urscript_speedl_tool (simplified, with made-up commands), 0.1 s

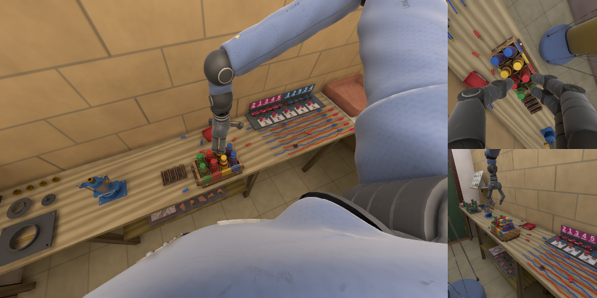R -11 602 414, 0 100 0, -22 0 -97, 34, tips 0 -29 177, 15 28 178, -15 28 178. Base. Head -15 57. Camera 1736, 0 84 54, 100 0 0

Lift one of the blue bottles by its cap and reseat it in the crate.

speedl(in_tool([-0.040, 0.043, -0.072, 0.00, 0.00, 0.00]), a=5)
rq_move(198)
set_thumb([0.000, 0.000, 0.000])
set_index([0.000, 0.000, 0.000])
set_middle([0.000, 0.000, 0.000])
set_base([0.000, 0.000, 0.00])
set_head([0.00, 0.00])
